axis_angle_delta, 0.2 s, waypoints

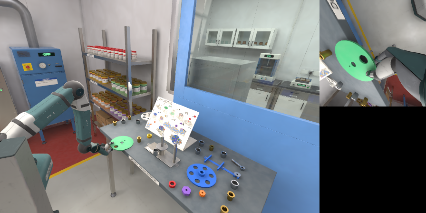R 383 -400 3, 71 -70 -1, -9 -8 -99, 4, tips 15 35 125, 21 55 126, 4 53 126. Base. Camera -588 -357 729, 84 -35 -40, -37 -93 5

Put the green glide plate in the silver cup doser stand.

position: 0.0 0.0 1.2; rotation: 0.08 -0.01 -1.00 0.8; gripper: 0.0; thumb: 0.5 3.5 -1.9; index: -0.2 -2.7 -1.4; middle: 0.1 -1.3 -0.8
base: 0.0 0.0 0.0
